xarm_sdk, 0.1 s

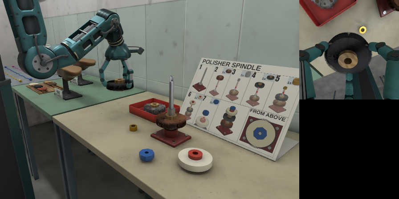R 288 246 190, 0 1 -100, -24 -97 -1, 98, tips 0 -60 153, 48 28 152, -49 28 152. Base. Camera 433 -603 389, -3 95 -31, 100 3 -1
arm.set_servo_cartesian([287.5, 246.4, 189.6, -179.4, 0.1, -13.8])
arm.set_gripper_position(565)
arm.move_thumb(0.0, -59.9, 153.0)
arm.move_index(48.3, 27.9, 152.3)
arm.move_middle(-49.0, 28.3, 152.4)
base.move(0.0, 0.0, 0.0)

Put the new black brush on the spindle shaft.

arm.set_servo_cartesian([325.9, 225.4, 223.6, -180.1, -0.1, -14.8])
arm.set_gripper_position(480)
arm.move_thumb(0.0, -39.9, 152.0)
arm.move_index(21.3, 11.9, 147.3)
arm.move_middle(-22.0, 12.3, 147.4)
base.move(-0.1, 0.0, 0.0)
